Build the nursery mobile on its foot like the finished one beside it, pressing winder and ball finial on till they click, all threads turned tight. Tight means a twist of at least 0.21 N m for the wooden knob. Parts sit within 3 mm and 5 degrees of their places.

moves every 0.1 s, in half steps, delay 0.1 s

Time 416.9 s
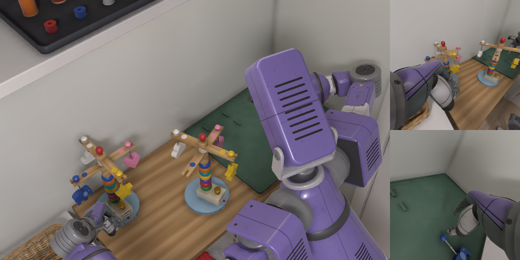C546 R555813558495600503546500589020t515522624i515571626m507543574r490540566e621750532 L432770421547587518536500407000t521456581i518453624m506456574r490460566e465746336

R498476519501462507500
R499478517501462507500
R499478517501460507500
R500480515501462507500
R500482515499462506500
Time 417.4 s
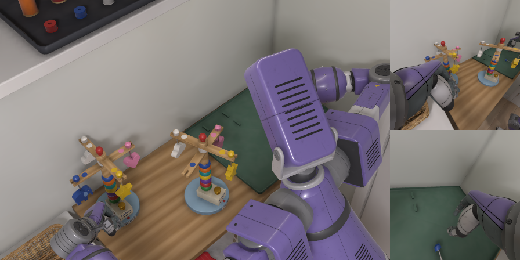C546 R554806563487599501508500600020t515522624i515571626m507543574r490540566e632746525 L432770421547587518536500407000t521456581i518453624m506456574r490460566e465746336

R499486513499460508500
R497488512499462508500
R495490511499462506500
R496494509499460506500
R497498507498460505500
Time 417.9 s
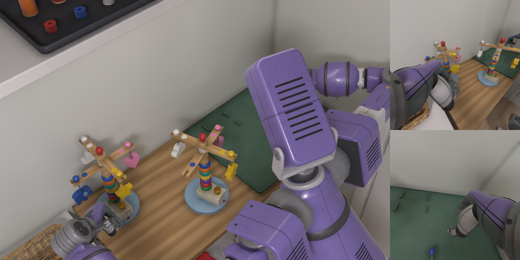C546 R553802567482598495473500596020t515522624i515571626m507543574r490540566e639742519 L432770421547587518536500407000t521456581i518453624m506456574r490460566e465746337

R496500505495462506500e507504494
R495504502495462506500
R493506501498460505500
R492512499498462505500
R491514496498462505500
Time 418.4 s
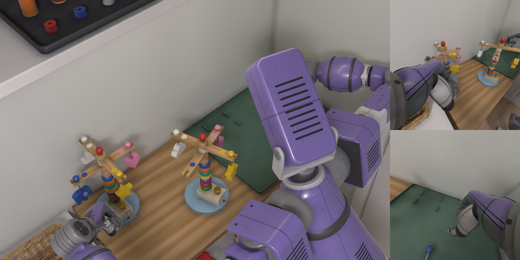C546 R552803567480597485441500581020t515522624i515571626m507543574r490540566e640743518 L432770421547587518536500407000t521456581i518453624m506456574r490460566e465746336

R490518493496460505500
R491520491496460505500
R491522491494460504500
R492524490494460504500
R490522489495460502500
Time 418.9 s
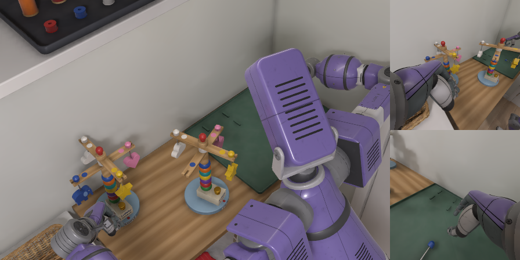C546 R550807565483595475417500555020t515522624i515571626m507543574r490540566e636745522 L432770421547587518536500407000t521456581i518453624m506456574r490460566e465746336

R492520488495460502500
R493520490495460502500
R495520491495460502500
R495518491493460501500
R495516491493460501500
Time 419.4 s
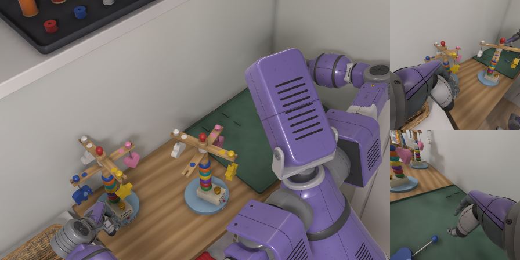C546 R548813562492593465403500522020t515522624i515571626m507543574r490540566e628748528 L432770421547587518536500407000t521456581i518453624m506456574r490460566e465746336

R497516492494462499500
R498516490494462499500
R500514491494462499500
R500514491494460499500
R500512491495460498500e445510519
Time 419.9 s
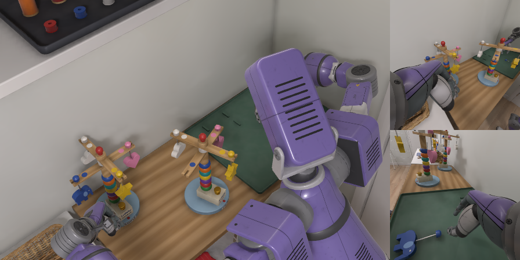C546 R548817560505591459401500487020t515522624i515571626m507543574r490540566e616753534 L432770421547587518536500407000t521456581i518453624m506456574r490460566e465746336

R500512491495460498500
R501510494495462498500
R501512492494462495500
R501508492495462496500
R503508493495464496500
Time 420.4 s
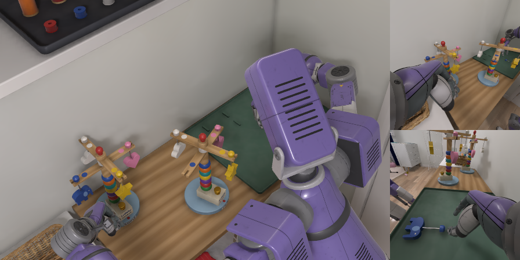C546 R548820558522588459412500453019t515522624i515571626m507543574r490540566e601756539 L432770421547587518536500407000t521456581i518453624m506456574r490460566e465746336

R503506493497470497500
R502504495497482497500
R501502498498490499500
hold
hold
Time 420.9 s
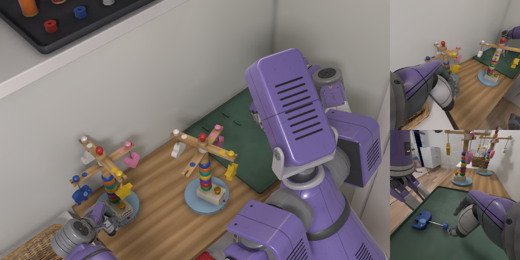C546 R550821556533587462425500434019t515522624i515571626m507543574r490540566e593758540 L432770421547587518536500407000t521456581i518453624m506456574r490460566e465746336

hold
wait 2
R513516486501498498500
R526532472
R525546474
R515544485
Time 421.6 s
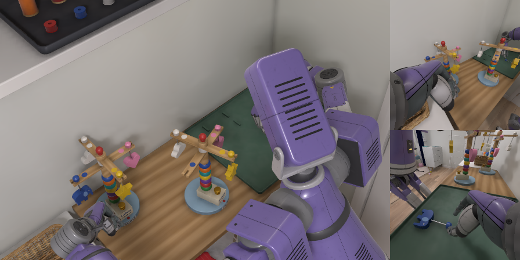C546 R552824553534586463426501433019t515522624i515571626m507543574r490540566e596759539 L432770421547587518536500407000t521456581i518453624m506456574r490460566e465746336

R506536492e498506499
R501522498
R499510502
R500504500
hold
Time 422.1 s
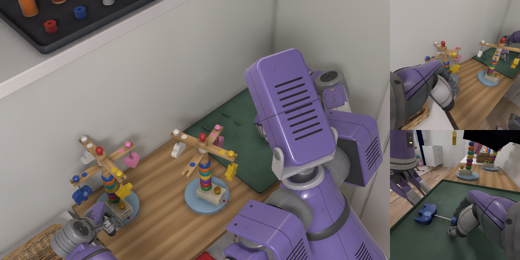C546 R554832551534586463426500433019t515522624i515571626m507543574r490540566e596761539 L432770421547587518536500407000t521456581i518453624m506456574r490460566e465746336

hold
R499502502t500505500i500494500
hold
Rt500505500i500494500
R500500500502500501500t499505500i500493500
R503484497509500509500t499505500i500493500
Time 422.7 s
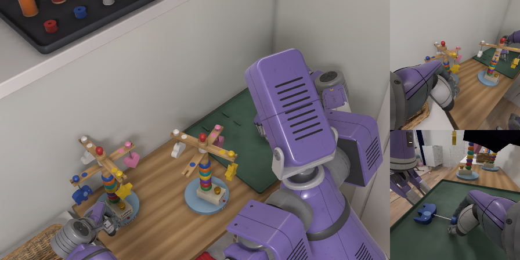C546 R554832551534587463426500433013t516526625i515566626m507543574r490540566e596761539 L432770421547587518536500407000t521456581i518453624m506456574r490460566e465746336

R508468493517500516500t499505500i500492500
R511456490521500521500t500501499i500496499
R511454490523500521500t501505499i501494498m500500499r500500499
R509454489523500521500t501507498i501493497m500500497r500500497
R510454487523500521500t501509498
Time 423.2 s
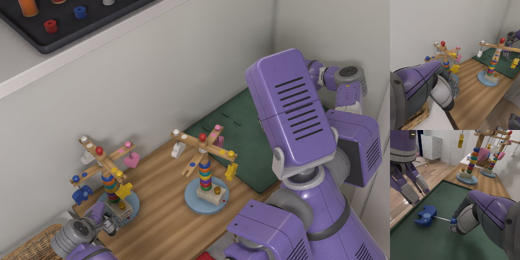C546 R555825550522595477426501433008t515528625i515560626m507543574r490540566e611754536 L432770421547587518535500407000t521456581i518453624m506456574r490460566e465746337

R514458484521500521500t501508498m500500497r500500497
R514458484521500521500m500500497r500500497
R515460485520500520500m500500497
R516458483518500519500m500500497r500501497
R517456481515500515500
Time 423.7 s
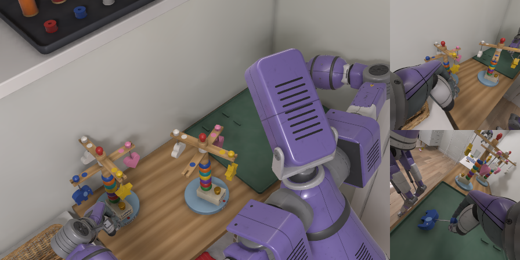C546 R558813547504600497426501433007t515530624i516560626m507544569r490540561e629747527 L432770421547587518536500407000t521456581i518453624m506456574r490460566e465746337

R518454480512500512500t500506499i501494499
R518448480t500505499i501495499
R518438480503500503500r500500501
R512420488
R504400495m500500501
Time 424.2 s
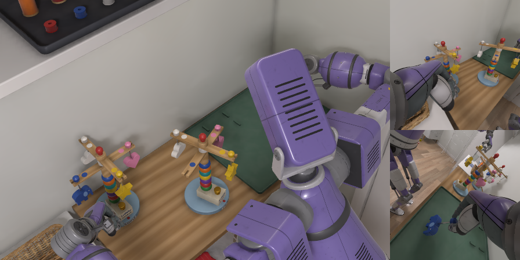C546 R562800542494600507426501433007t515530625i516560626m507544567r490541559e641743518 L432770421547587518536500407000t521456581i518453624m506456574r490460566e465746337

R500392500
R499390502
R500388500
R500388500
R496384498t501506498i501493498
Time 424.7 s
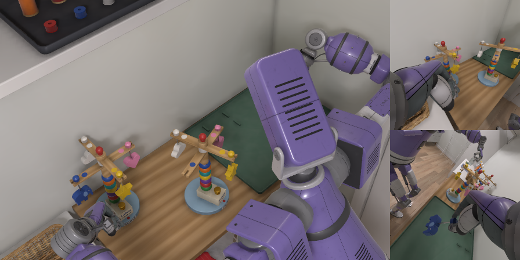C546 R563775542494600507426501433007t515530625i516560626m507544568r490541560e640742518 L432770421547587518536500407000t521456581i518453624m506456574r490460566e465746337

R494386495t501507498m500500499r500500499
R485390485500498500500
R475398473
R458412457502496501500m500501499e435482537
R443428442503494503500e440474532 Le501492498
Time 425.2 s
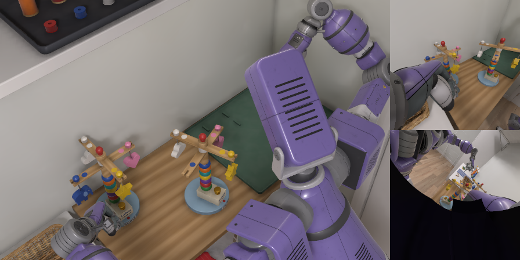C546 R560742539494600507426500433007t515530624i516560626m507544567r490541559e627741528 L432770421547587518535500407000t521456581i518453624m506456574r490460566e465746337

R432452428505494504500e446474524 Le499496497
R424474420505494504500
R423488417506494507500
R423496417503492508500
R421502417503492508500e441484513
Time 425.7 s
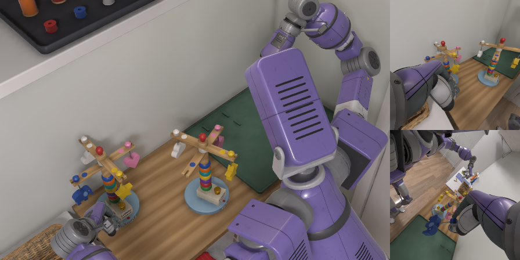C546 R542731520490599512430501429007t515530624i516560626m507544566r490541559e612735536 L432770421547587518535500407000t521456581i518453624m506456574r490460566e465745336

R420504418504492506500e435478513
R422502419504494506500
R422500419504494506500
R422502419503492508500
R421500417503492508500e413470494
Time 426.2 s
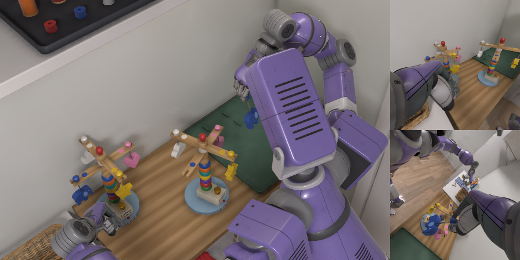C546 R523731501485598515434501425007t515530624i516560626m507544566r490541559e592729539 L432770421547587518536500407000t521456581i518453624m506456574r490460566e465746336

R421500417505492509500e414468488
R421500416505494509500e411466480
R419504418504494506500e405470473
R419500418503492508500e408470465
R421502421503492508500e414476462
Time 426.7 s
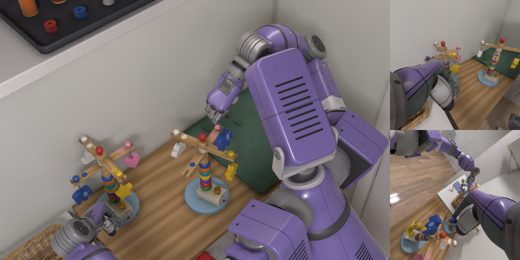C546 R500731477478596518439501420007t515530624i516560626m507544566r490541559e567720535 L432770421546587518535500407000t521456581i518453624m506456574r490460566e465745336

R421500417503492508500e414474453
R421500417503494508500
R420504418505494509500
R421510421505494509500
R423520422503492508500t502506499e432494441
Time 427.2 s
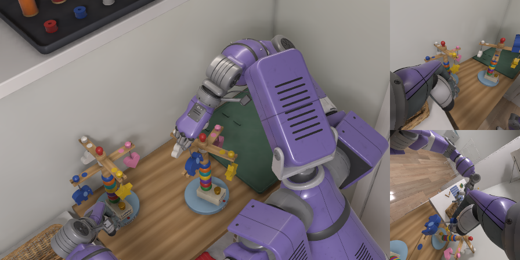C546 R479731455471594520445501417007t515530624i516560626m507545566r490541559e545713522 L432770421547587518535500407000t521456581i518453624m506456574r490460566e465746336

R429540429501492507500e440504447
R437562439503494508500
R455588458
R476602480
R497608507
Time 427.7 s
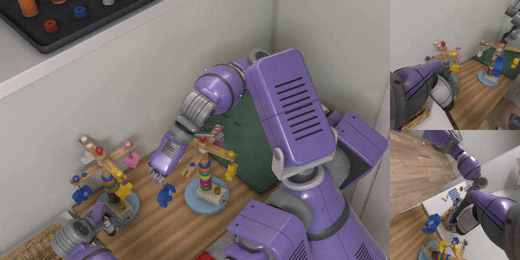C546 R463741439466592521449501414007t516530624i516560626m507545566r490541559e529716509 L432770421547587518535500407000t521456581i518453624m506456574r490460566e465746336

R514606528t500506499i501494499e514552541
R528584554i500495499
R538560572m500499501r500500501
R540536577
R538514567t500505499i501494498
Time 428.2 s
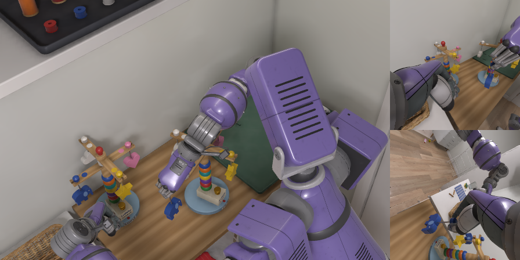C546 R466768447465591521449500414007t516530625i515560626m507544567r490541559e535729520 L432770421547587518536500407000t521456581i518453624m506456574r490460566e465745336

R532506556
R524506544
R515504531
R509502519
R505502509
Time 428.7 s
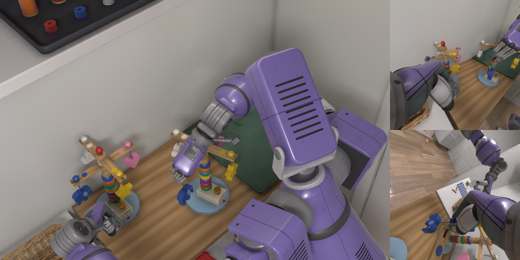C546 R473770460465591520449500414007t516529625i516560626m507544567r490541560e547733530 L432770421547587518536500407000t521456581i518453624m506456574r490460566e465745336

hold
hold
R500500500t499506498
hold
hold
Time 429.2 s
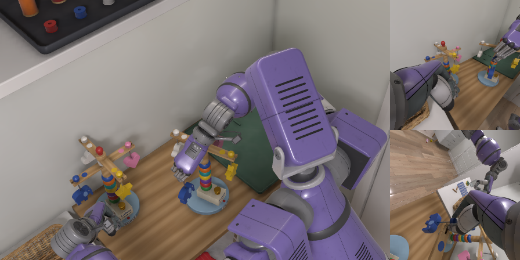C546 R474771462465591521449500414007t516529625i516560626m507544567r490541560e548733531 L432770421547587518536500407000t521456581i518453624m506456574r490460566e465745336

R505500502506498507500
R511500505510496513500e515492507
R511500509508498512500
R510502511
R507500510
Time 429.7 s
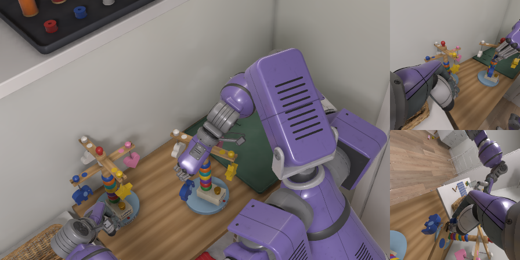C546 R476771463460588524451501413007t515530624i516560626m507544567r490541560e551733532 L432770421547587518536500407000t521456581i518453624m506456574r490460566e465746336

R503500508
R502500505
hold
hold
hold
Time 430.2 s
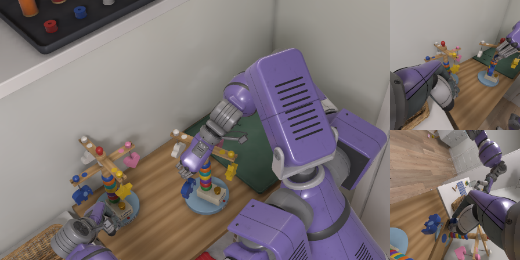C546 R477771465459588524450501413007t515530624i516560626m507544567r490541560e553733533 L432770421547587518536500407000t521456581i518453624m506456574r490460566e465746336

hold
R505500509498500504500
R510502517496502505500
R510504517496504505500
R503504512497502503500
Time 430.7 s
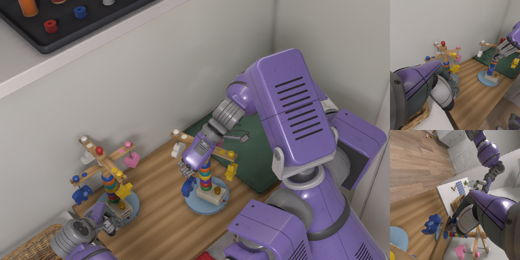C546 R478771467457587523450498414007t515530624i516560626m507544567r490541560e555734534 L432770421547587518536500407000t521456581i518453624m506456574r490460566e465746336

hold
R499502502
hold
hold
Rt500502499i500497499
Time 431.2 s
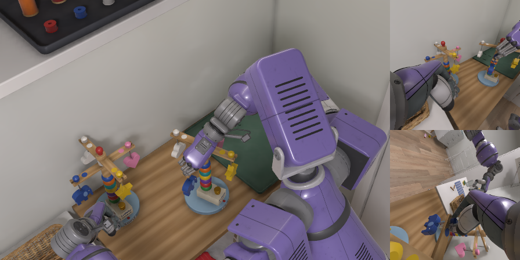C546 R478771468456587523449497414007t515530624i516560626m507544567r490541560e557736535 L432770421547587518536500407000t521456581i518453624m506456574r490460566e465746336

Rt500499500i500499500
Ri500501500
Rt501499500i500502500
Rt501498500i500503500
Rt501497500i500503500
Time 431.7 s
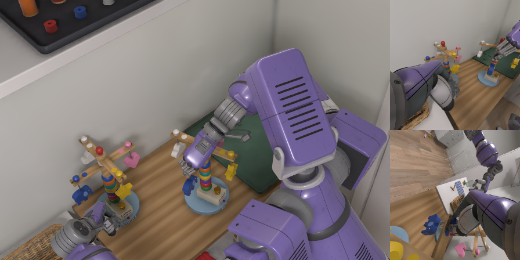C546 R478771468456587523449497414009t514528624i515562626m507544567r490541560e557736535 L432770421547587518536500407000t521456581i518453624m506456574r490460566e465746336

Rt501490500i500510499m500500502r500499502
Rt501483500i500514499m500499503r500499504
Rt501482500m500499504r500499504
Rt502486500m499500504r500500503
Rt502491500i500501500m499501504r500500502
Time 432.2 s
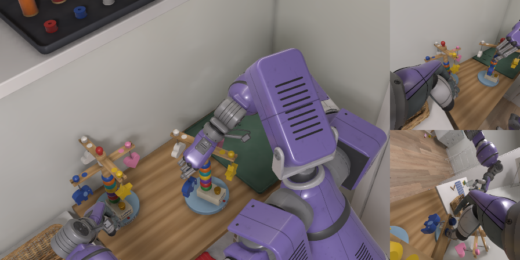C546 R478771468456587523449497414032t514512624i516576625m507543571r490540564e557736535 L432770421547587518536500407000t521456581i518453624m506456574r490460566e465746336

Rt502496500
R507490499t502499500r500500501
R519468493t502501500
R512444508t500505500
R485432537t499508500
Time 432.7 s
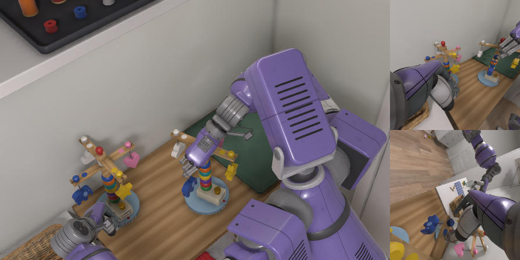C546 R480767467456587523449497414036t516508624i516576625m506544574r490540566e558734535 L432770421547587518535500407000t521456581i518453624m506456574r490460566e465746336

R462430564t499508500
R455436576e509484500
R457442586e509486500
R466450595
R482462604
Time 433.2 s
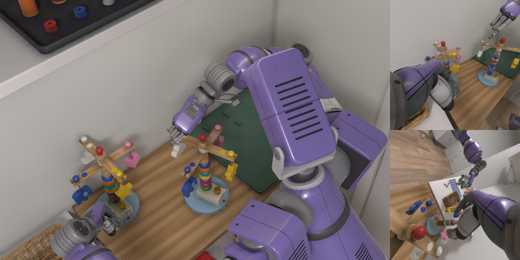C546 R471750486456587522449497414028t515517624i516576625m506544574r490540566e561729536 L432770421547587518536500407000t521456581i518453624m506456574r490460566e465745336

R497480608500502500500
R514494609
R531508608
R541520604e561526516
R549528596e564524513
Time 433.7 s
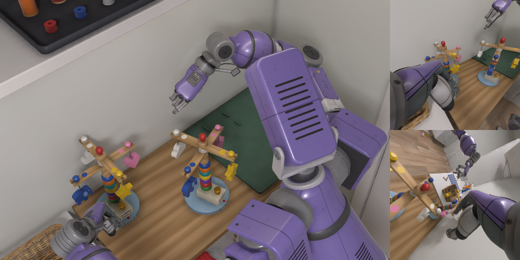C546 R475747514456587522449496414028t515517624i516576625m506544574r490540566e570734539 L432770421547587518536500407000t521456581i518453624m506456574r490460566e465745336

R549530590e561526510
R545526581e548522506
R536522567e536516503
R529518552500500500500e528510502
R522514538
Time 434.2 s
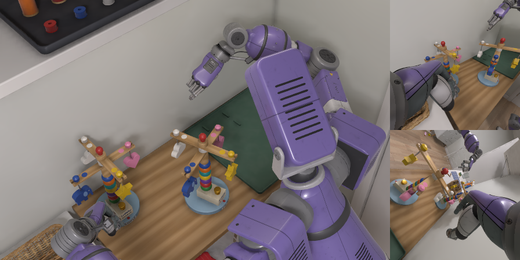C546 R486754535456587522449496414028t515517624i516576625m506544574r490540566e583739541 L432770421547587518536500407000t521456581i518453624m506456574r490460566e465746336

R513508525
R506504511
R502502505
hold
hold
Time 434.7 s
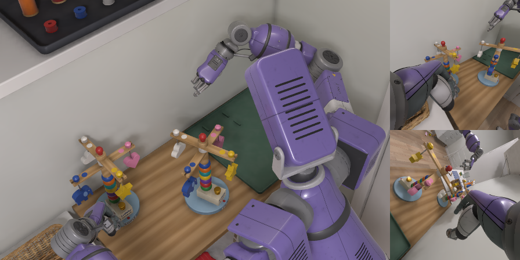C546 R489756539456587522449496414028t515517624i516576625m506544574r490540566e587741541 L432770421547587518536500407000t521456581i518453624m506456574r490460566e465745336

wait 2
R508502482497498492500t500503500i500496500
R515506463492496483500
R519508447489494475500i500496500
R522510442487494470500t500503500i500497500
R523510438485494469500
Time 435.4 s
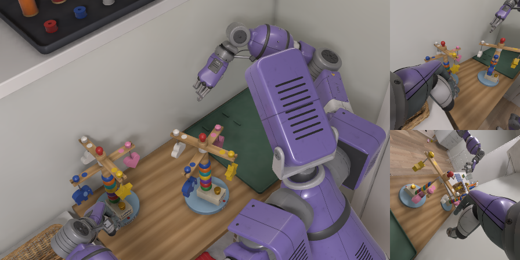C546 R491757535462591519450497413024t515519624i516573625m506544574r490540566e585740541 L432770421547587518536500407000t521456581i518453624m506456574r490460566e465745336

R525512439485494469500t499503500i499498500
R524512441487494470500t500502500i500497500m500500499e481488498
R523510444488494473500t500500501i500499500m501500500
R517508453490494478500t500501500i500499500
R512508464493496481500t500505499i500495499m500500498r500500498
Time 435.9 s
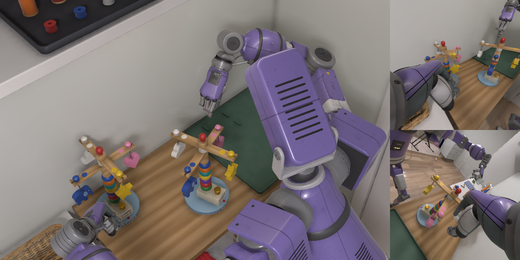C546 R499760517490599505455499411019t515522624i516570625m506543574r490540566e580737541 L432770421547587518535500407000t521456581i518453624m506456574r490460566e465746336

R508506477495498487500t500502500i500499500m499500500r500499500
R506504487497498492500t500500501i500501500r500500501
R503502493t500498501r500500501
Rt500499500m500500501
hold
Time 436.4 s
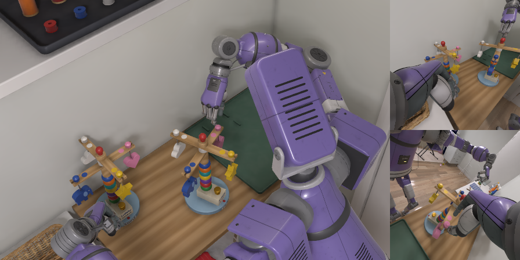C546 R501762511500600501457501410017t515524625i516569625m506543574r490540566e577737540 L432770421547587518535500407000t521456581i518453624m506456574r490460566e465745336

hold
hold
R500516500
R500532500
R502540501
R500536500500502500500
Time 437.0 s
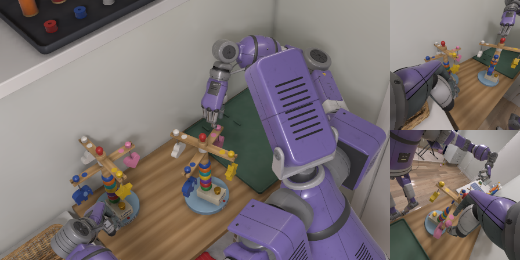C546 R501766511500600500457500410018t515523624i516570625m506543574r490540566e578739540 L432770421547587518536500407000t521456581i518453624m506456574r490460566e465745336

R500528500
R500520500
hold
R500504500
hold
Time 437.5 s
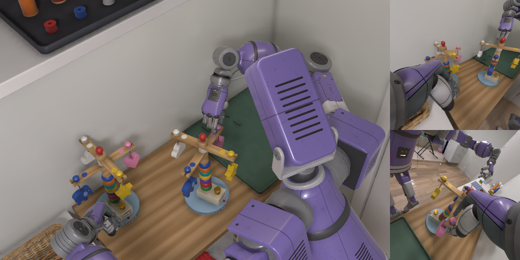C546 R501771510500600500456500410018t515523624i516570625m506543574r490540566e579742541 L432770421547587518536500407000t521456581i518453624m506456574r490460566e465745336

hold
Rt500503500i499499500
Rt500505500i499497500
Rt500505500
Rt500504500i500496500
Rt500504500i500496500
Rt500504500i500496500
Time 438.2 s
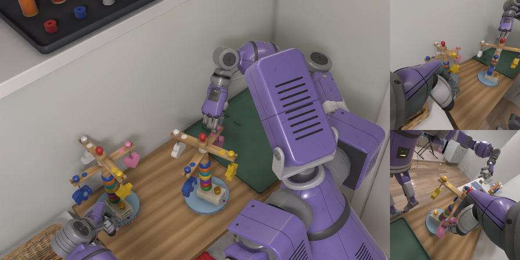C546 R501771510500600500456500410011t515529624i515568625m506543574r490540566e579742541 L432770421547587518536500407000t521456581i518453624m506456574r490460566e465745336

Rt500504500i500495500
Rt500504500
Rt500499500i501495500
Rt500503499i501496499
Rt500508498i501492498m500500497r500500498
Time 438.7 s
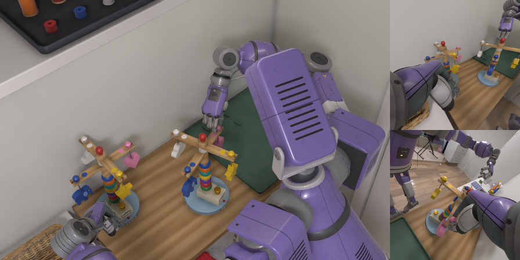C546 R501771510500600500456500410007t515531625i515564626m506543574r490540566e579742541 L432770421547587518536500407000t521456581i518453624m506456574r490460566e465745336

Rt501510497r500500497
Rt501510497i501492498m500500497r500500497
Rt501510497m500500497r500500497
Rm500500497r500500497
R500500500m500500497r500500497
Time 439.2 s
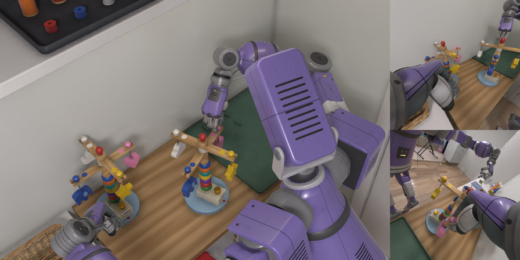C546 R501771511500600500456500410006t515532624i515563625m506544570r490540562e579742541 L432770421547587518536500407000t521456581i518453624m506456574r490460566e465745336

R500498500
Rm500500497r500501497
hold
hold
R500500500497510501500m500500497r500501498
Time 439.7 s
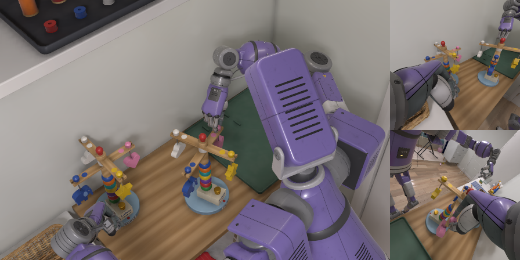C546 R501771511500600500456500410006t515533624i515563625m506544566r490541558e579742541 L432770421547587518536500407000t521456581i518453624m506456574r490460566e465746336

R500500500497520501500e522492501
R501500498500520500500
R501498498500512500500t502509498m500501499r500501499
R500500500500506500500
hold
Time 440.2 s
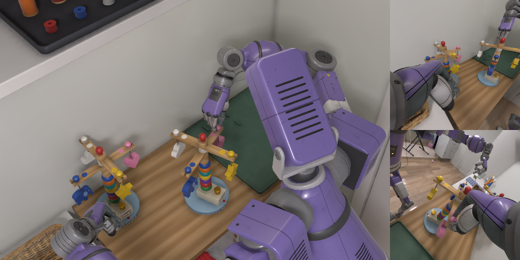C546 R501771510500600499445499416006t515533624i515563626m506544563r490542556e582741541 L432770421547587518536500407000t521456581i518453624m506456574r490460566e465745336

hold
hold
Rt500504499i500496499
Rt499500500i500499500
Rt500499500i500501500
